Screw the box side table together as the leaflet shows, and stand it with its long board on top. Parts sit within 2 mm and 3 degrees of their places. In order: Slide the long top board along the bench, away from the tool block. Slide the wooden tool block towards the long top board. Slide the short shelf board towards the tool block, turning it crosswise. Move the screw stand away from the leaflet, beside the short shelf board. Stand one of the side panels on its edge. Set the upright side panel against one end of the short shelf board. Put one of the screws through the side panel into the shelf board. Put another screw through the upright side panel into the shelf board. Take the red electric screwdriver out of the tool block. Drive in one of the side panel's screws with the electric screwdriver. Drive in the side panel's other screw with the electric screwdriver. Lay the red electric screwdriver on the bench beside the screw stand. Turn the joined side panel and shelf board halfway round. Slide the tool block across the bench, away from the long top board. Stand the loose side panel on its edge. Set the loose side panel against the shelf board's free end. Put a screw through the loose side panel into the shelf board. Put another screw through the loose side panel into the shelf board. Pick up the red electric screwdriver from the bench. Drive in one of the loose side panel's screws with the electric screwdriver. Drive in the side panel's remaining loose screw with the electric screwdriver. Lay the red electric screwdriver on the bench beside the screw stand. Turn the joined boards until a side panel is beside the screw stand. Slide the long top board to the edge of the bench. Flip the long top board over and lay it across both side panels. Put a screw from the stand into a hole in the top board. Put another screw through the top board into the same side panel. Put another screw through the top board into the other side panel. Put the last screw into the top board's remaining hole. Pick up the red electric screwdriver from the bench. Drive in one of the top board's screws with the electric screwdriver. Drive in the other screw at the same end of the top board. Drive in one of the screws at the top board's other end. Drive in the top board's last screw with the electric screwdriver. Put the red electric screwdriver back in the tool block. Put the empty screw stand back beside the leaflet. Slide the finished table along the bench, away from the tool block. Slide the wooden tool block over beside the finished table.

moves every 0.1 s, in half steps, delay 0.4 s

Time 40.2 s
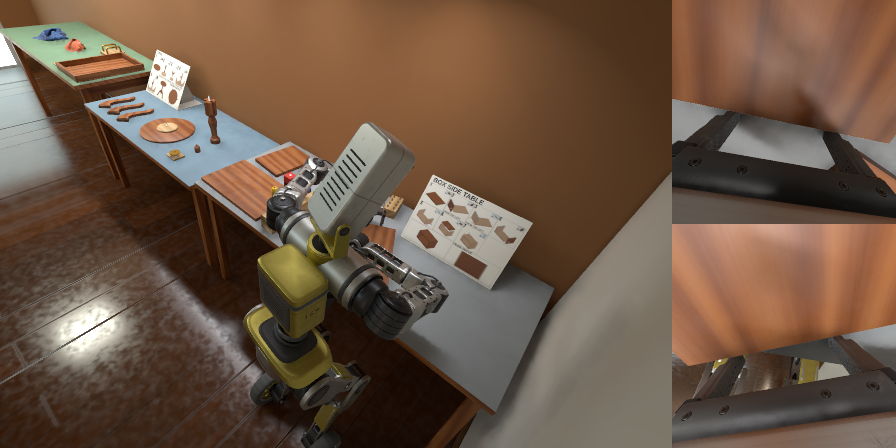C540 R534755451495598478597500477110e591706416 L560756550501600502403500523110e495675528

hold
hold
hold
hold
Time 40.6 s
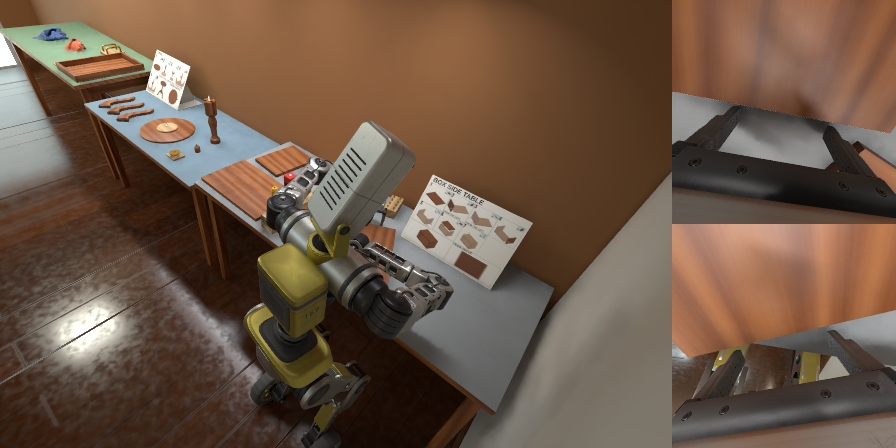C540 R534753449495598480597500475110e594702416 L561753552500600500403500525110e497674527

hold
R502500500
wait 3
R500462496e509470511 L498510494500498500500
R498430494e516444521 L495518488500494500500
R498444496 L493514485
L493506483
